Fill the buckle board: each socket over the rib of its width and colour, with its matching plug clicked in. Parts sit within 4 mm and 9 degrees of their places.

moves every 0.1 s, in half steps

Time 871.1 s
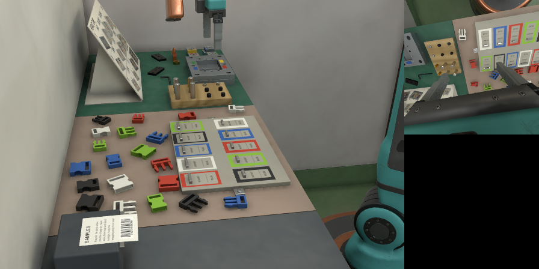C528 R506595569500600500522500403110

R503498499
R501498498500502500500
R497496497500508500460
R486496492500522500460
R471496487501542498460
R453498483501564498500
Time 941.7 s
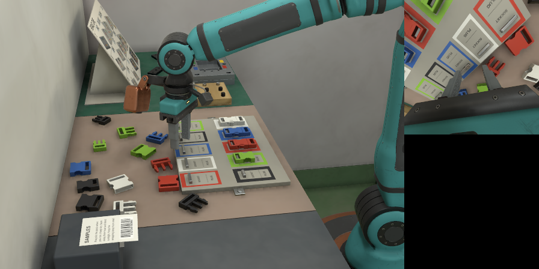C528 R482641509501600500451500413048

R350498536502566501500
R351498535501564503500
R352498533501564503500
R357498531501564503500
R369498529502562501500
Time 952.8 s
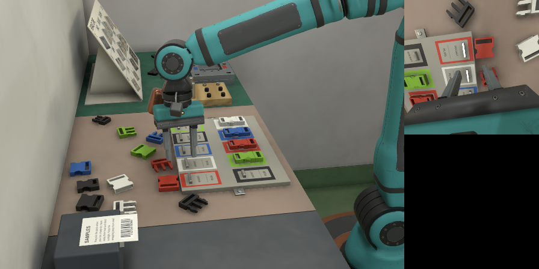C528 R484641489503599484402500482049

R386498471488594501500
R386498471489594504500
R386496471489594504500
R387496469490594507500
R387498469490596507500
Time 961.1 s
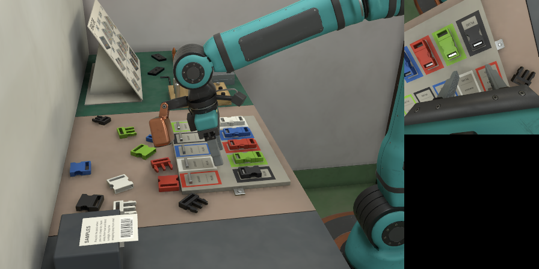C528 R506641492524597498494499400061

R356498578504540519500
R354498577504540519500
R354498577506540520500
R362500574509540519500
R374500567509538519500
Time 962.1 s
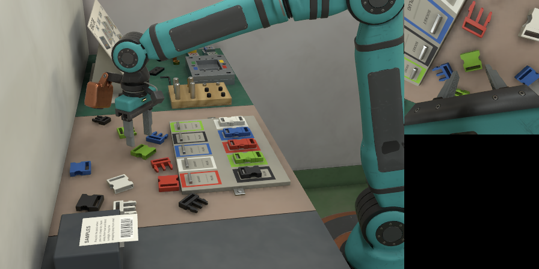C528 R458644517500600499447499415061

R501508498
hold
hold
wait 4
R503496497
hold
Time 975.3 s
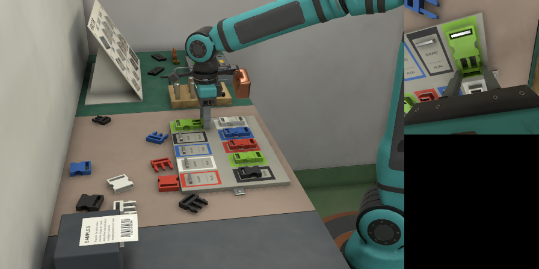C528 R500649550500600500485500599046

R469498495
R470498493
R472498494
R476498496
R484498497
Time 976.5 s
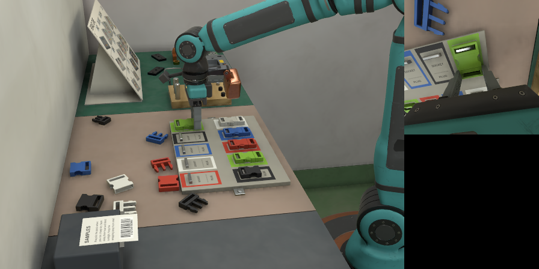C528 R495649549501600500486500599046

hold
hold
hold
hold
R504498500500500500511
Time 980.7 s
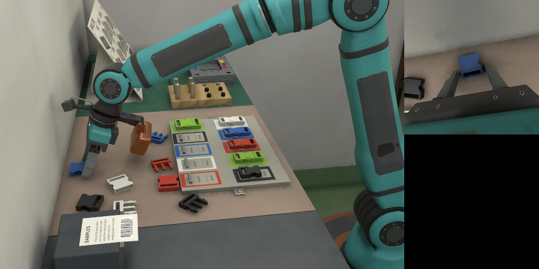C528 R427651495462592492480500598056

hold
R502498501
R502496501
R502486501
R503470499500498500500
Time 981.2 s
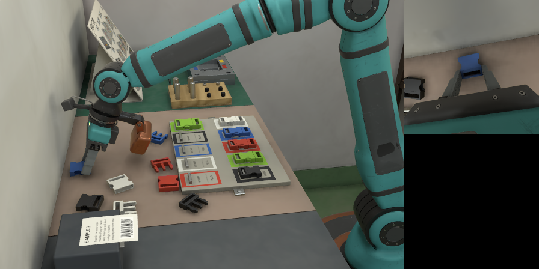C528 R427650495462592492480500598046

R504446500499492502500
R510430502499484502500
R522438505500464500500
R534460508500444500500
R547482512500422500500
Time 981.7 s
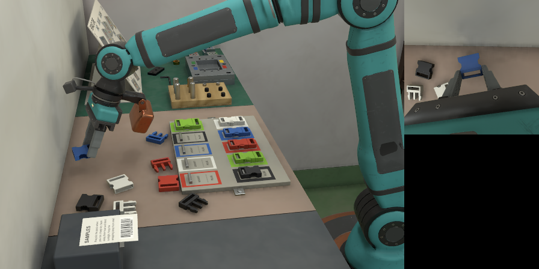C528 R431639496465592483457500590046

R558492517500412500500
R568496519500406500500
R571498518500404500500
R572498519500404500500
R572498521500404500500
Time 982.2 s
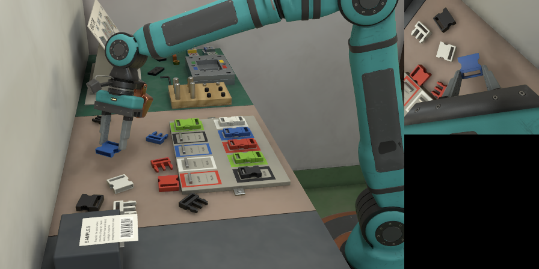C528 R445639501485592464408500539046

R572496519500404500500
R572498519500404500500
R572498519500402500500
R572498521500404500500
R572496521500404500500
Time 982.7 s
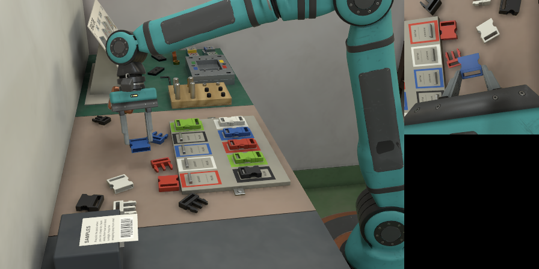C528 R461639506513592463406499466046

R572496519501404498500
R572498519501404498500
R571498518500404500500
R572498519500404500500
R571496518500404500500
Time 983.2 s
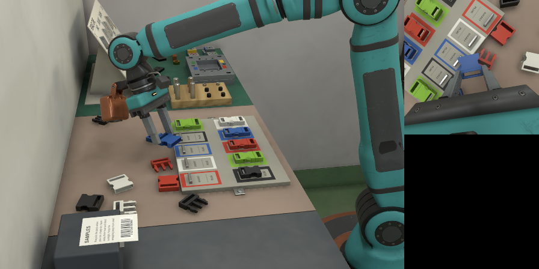C528 R477639510534592481454499411046

R566496518502406501500
R559500515500410500500
R547508512500426500500
R534518508500444500500
R518526504500468500500
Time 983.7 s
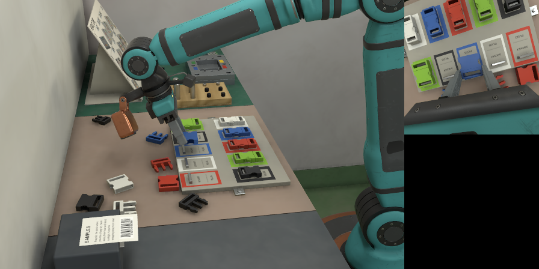C528 R487641514539592504511499401046

R508526501
R502516501502496501500
R502506501
hold
hold
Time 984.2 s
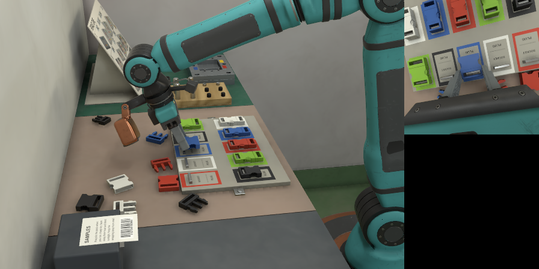C528 R488644514539592506514500401046

hold
R501502498
R502506496
R502514496498500499500
R503518497
R503516499
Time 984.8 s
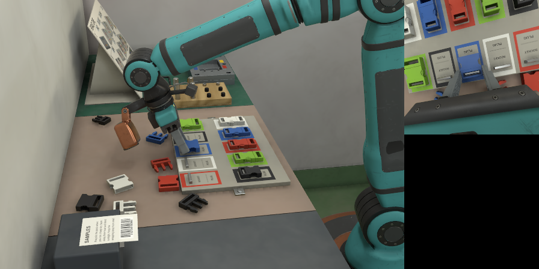C528 R488647513539592505514499401046

hold
R500502500
hold
hold
R503498499500500500510
hold
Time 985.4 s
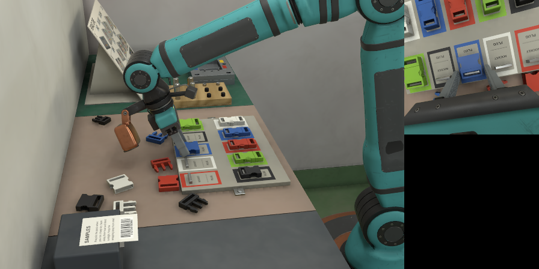C528 R487648513539592505514499401056

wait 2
R503490499
R503478499
R500466500500504500500
R499460502501512503500
R493466506500528504505
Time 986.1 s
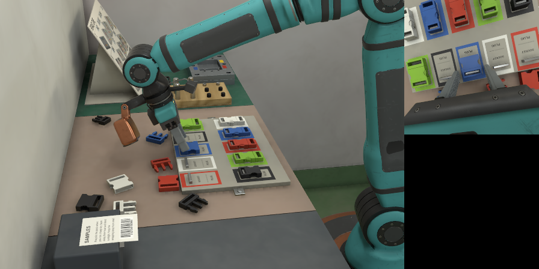C528 R487644514539592504512499401056

R489478510500548509500
R481490518501568512500
R474498524504584515500
R471498526506592516500
R468498527508594517500
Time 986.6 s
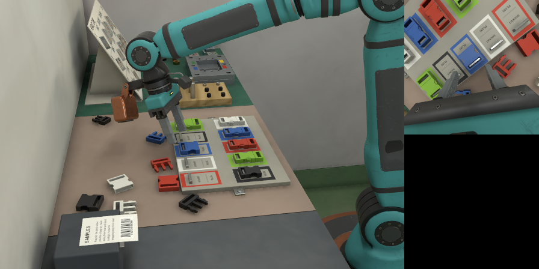C528 R483641518528595488461500408061

R468498527511594516500
R468498527513594515500
R468498527515596511500
R468498527516596509500
R468498527517594505500
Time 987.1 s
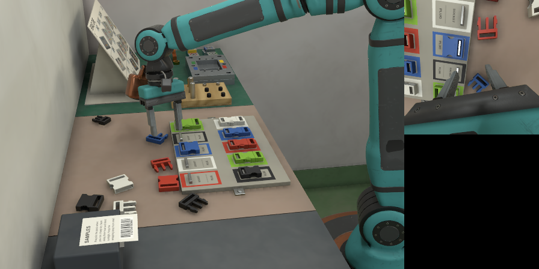C528 R475641524508598484409500458061

R468498527518594504500
R468496527519594502500
R471498526518592499500
R476500520516580498500
R483508514512562497500
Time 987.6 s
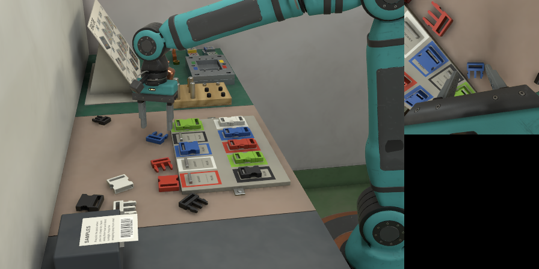C528 R468642530499600496404501527061

R490514509508540497500
R496520505505522498500
R500516500
R503508499
hold
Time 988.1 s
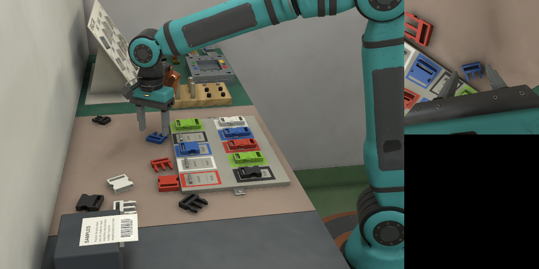C528 R466645531500600500411500545061

hold
hold
R503502499
R503508497
R503520497
R502530496
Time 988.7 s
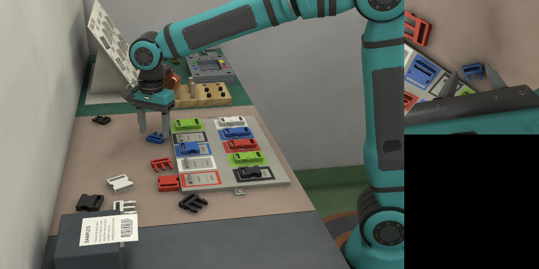C528 R467648531500600500411500545061

R501530498
R501524498
hold
R503504499499498502470
hold
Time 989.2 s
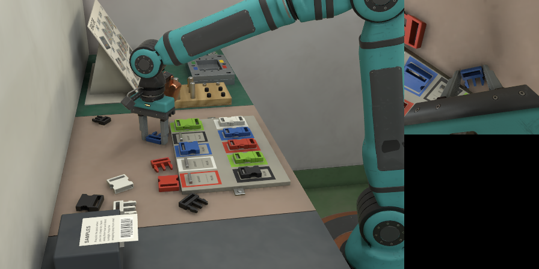C528 R466652531500600500410500544046

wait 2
R503496499
R503486499
R503472499
R505444498500494500500
R509428495500486500500
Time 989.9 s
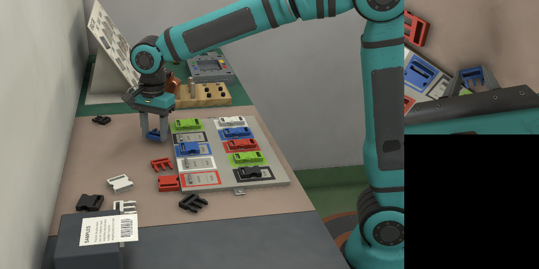C528 R467648531500600499410500543046

R521432492500466500500
R534456487500444500500
R549478483500424500500
R560490478500414500500
R570496476502408501500
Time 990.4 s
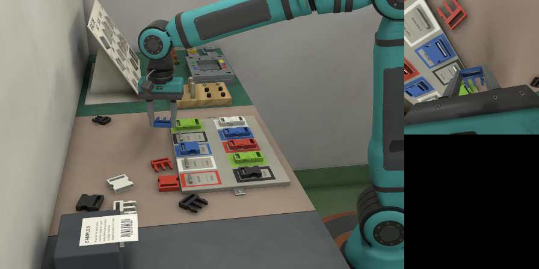C528 R474639528500600499400500501046

R572498475502406501500
R575498474500406500500
R575496474500406500500
R575498474500406500500
R573498473499406502500
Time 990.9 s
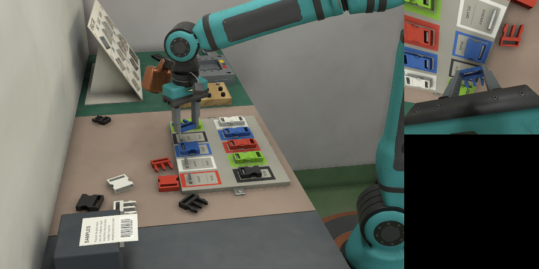C528 R490639523500600500425500434046

R573498473500406500500
R573496473498406499500
R570498476500406500500
R562502479498410499500
R549512484500426500500
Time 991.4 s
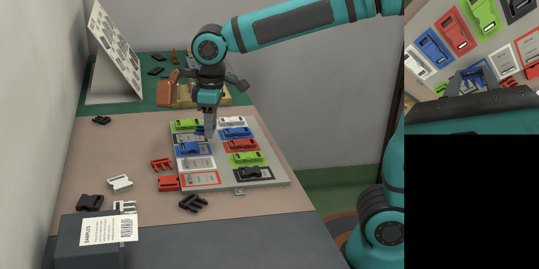C528 R506639518500600500487500401046

R534522489500444500500
R518528493500468500500
R508528497500484500500
R503518499
hold
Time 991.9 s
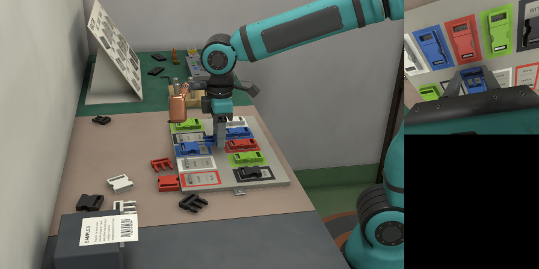C528 R510645516500600500514500401046

hold
hold
R500502500
R500506500500498500500
R497514501
R497516501
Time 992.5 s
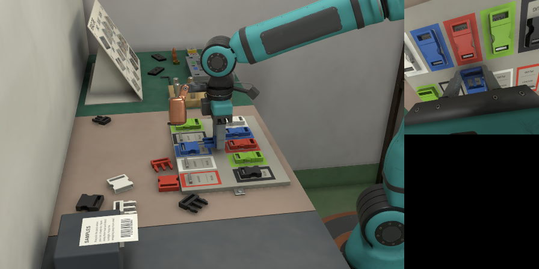C528 R510646516500600500515500401046

R493514501
R492510499
R487506499
R484502497
R477498497
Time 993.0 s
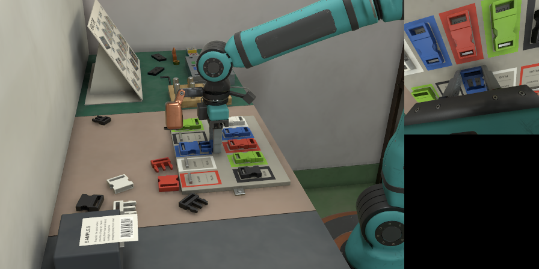C528 R507649516500600500515500401046

R472498494
R469498495
R469498495
R473498497
R476498496
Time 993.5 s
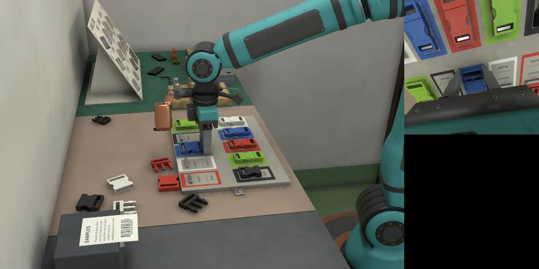C528 R500649515500600500515500401046

R484498497
hold
R498498499
R506498501498498504500
R508498501
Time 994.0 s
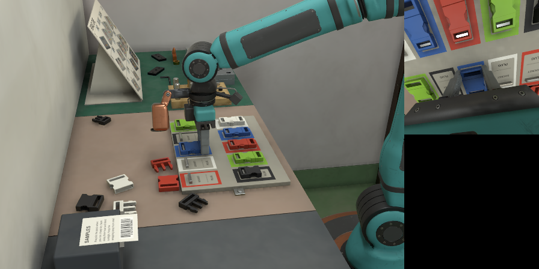C528 R500649515501600500514500401046

hold
hold
hold
R504498500500500500511
hold
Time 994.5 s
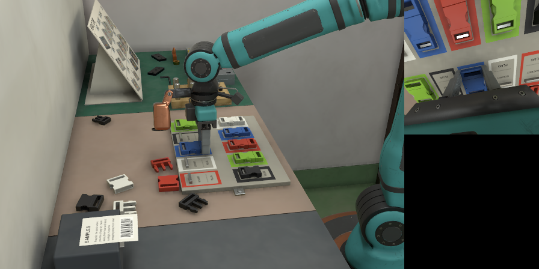C528 R500649515500600500515500401056

hold
hold
R502496501
R502484501
R500470500
R494458504499502502500
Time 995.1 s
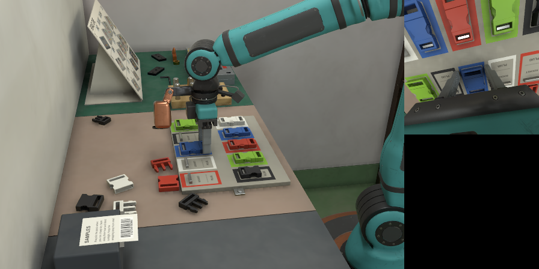C528 R500647515500600500515500401057

R485456509500506504492
R463468525500514509500
R438484540501520513500
R408496560498526519500
R386498574499530522500
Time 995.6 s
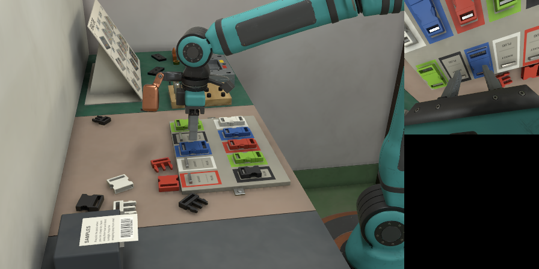C528 R490641522493600499504500400049

R371498583500530524500
R365498587503532523500
R363498586505532524500
R364498589506532525500
R363498586506530525500
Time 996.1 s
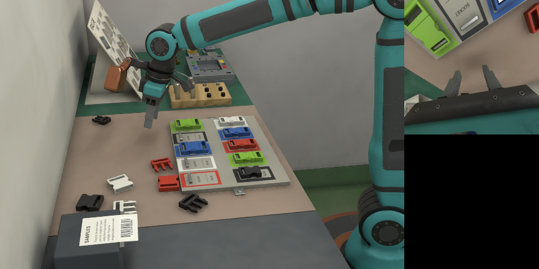C528 R460641540476597504480499402049

R365498587508532526500
R371498583509532524500
R382496574510530522500
R407498557509524519500
R434500541508520517500
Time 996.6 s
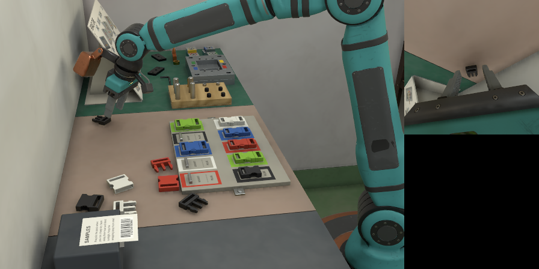C528 R432642558463592516458499409049

R464508521506512511500
R485514509504506506500
R497512503
R500506500
hold
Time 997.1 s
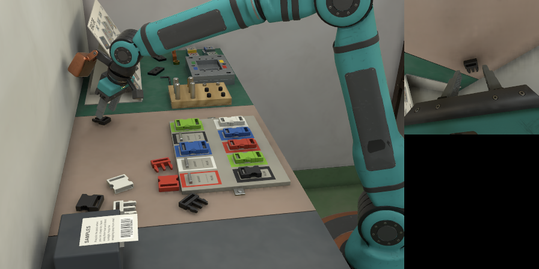C528 R428644561460589521453499412049

hold
hold
R503502499
R501508498
R501520498
R501530498502502501500
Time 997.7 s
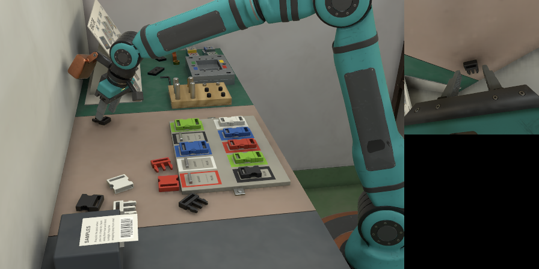C528 R427646561460589521453499412049

R503530499
R503522499
R503510499500500500500
R503502499500500500470
hold
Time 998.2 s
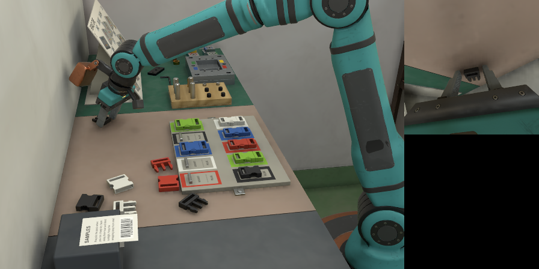C528 R427651561460589522452500412043

hold
hold
R501494498
R501484498
R503468499
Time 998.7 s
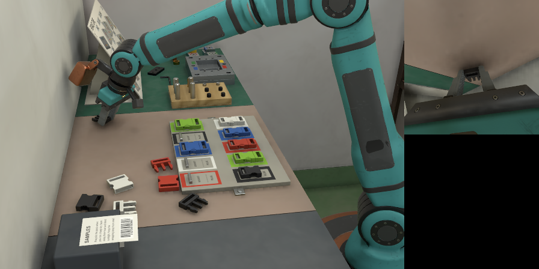C528 R427650561460589522452500412033

R509444495500498500500
R518428488500496500500
R543438473500492500500
R568462456500488500500
R597484438500484500500
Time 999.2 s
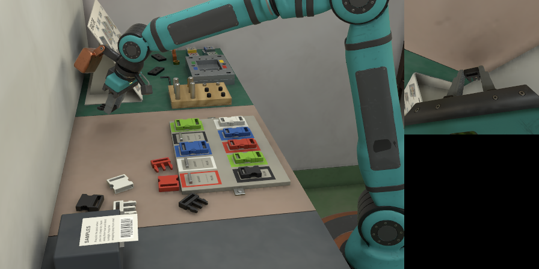C528 R435639556459589520457500410033

R617492425500482500500
R631496416500480500500
R637498414498480499500
R639498413498480499500
R637498412498480499500
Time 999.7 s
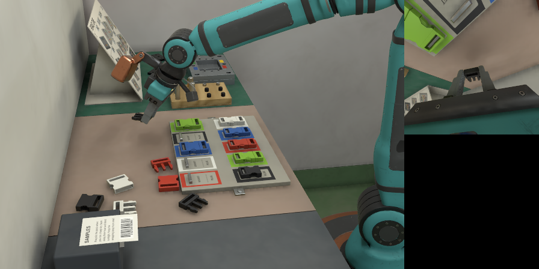C528 R464639538456589513471500404033

R638498410501480498500
R637498412501480498500
R637498412499480497500
R637498412498480499500
R637498412498480499500
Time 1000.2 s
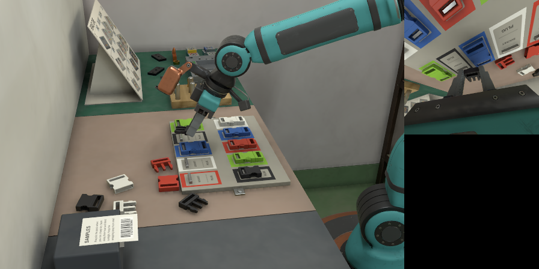C528 R495639519455589507486501401033

R639498413498480499500
R637498412498480499500
R637498414498480499500
R637498412498480499500
R636498416498480499500
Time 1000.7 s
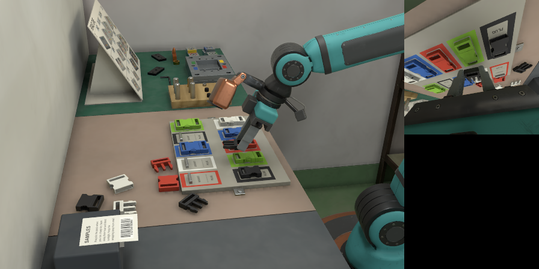C528 R525639500454589500501501400033

R627498421499480497500
R612500430499482497500
R586510444499484497500
R559518461498488499500
R531526479
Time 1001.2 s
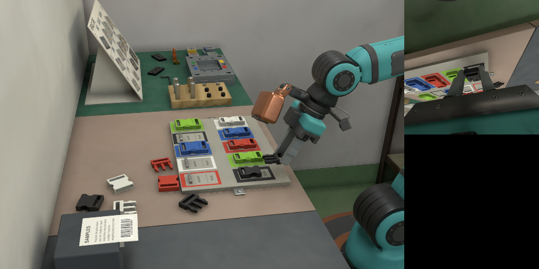C528 R546642487455589494513500401033

R513524490
hold
hold
R498500499
hold
hold
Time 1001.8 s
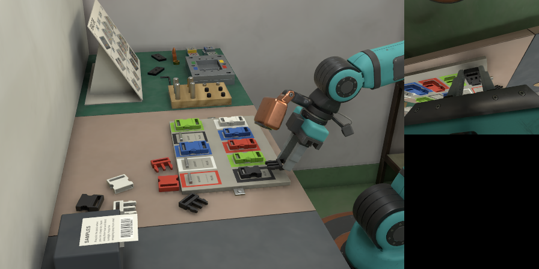C528 R547644486455589494514500401033

hold
hold
hold
R499500502
R497500501
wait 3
R499504502
